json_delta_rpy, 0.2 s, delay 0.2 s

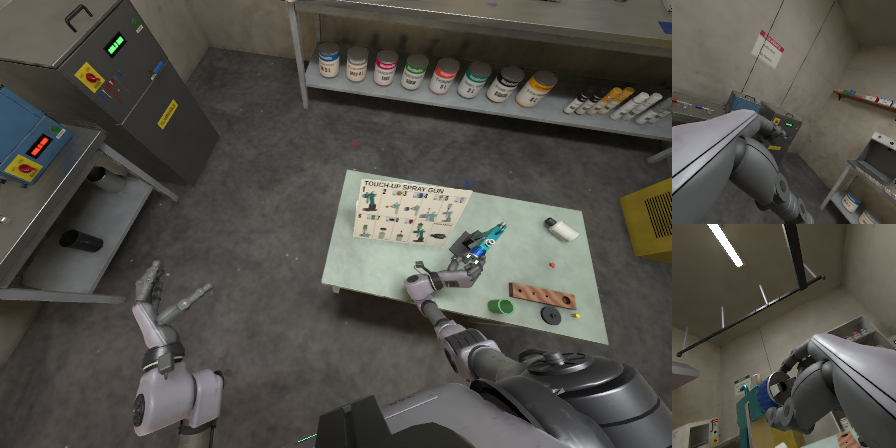R 229 -526 193, 42 -91 2, -61 -26 75, 26, tips 15 17 124, 23 74 126, 5 43 74, -11 40 66, -27 38 59. L 383 286 451, 78 -52 -36, -61 -76 -22, 96, tips 15 12 123, 26 -105 124, 5 -106 125, -16 -106 122, -40 -102 103. Base. Head -18 69. Camera 213 -17 958, 34 -11 -93, -31 -95 0

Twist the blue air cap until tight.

{"right": {"position": {"x": 0.4, "y": 0.1, "z": -1.0}, "rotation": {"roll": 9.2, "pitch": -18.8, "yaw": -1.5}, "grip": 0.11, "thumb": {"thumb_x": 0.1, "thumb_y": 5.8, "thumb_z": -1.0}, "index": {"index_x": -1.0, "index_y": -5.7, "index_z": -1.1}, "middle": {"middle_x": 0.0, "middle_y": 0.1, "middle_z": -1.9}, "ring": {"ring_x": 0.2, "ring_y": -0.2, "ring_z": -2.7}, "little": {"little_x": 0.0, "little_y": 0.0, "little_z": -2.1}}}
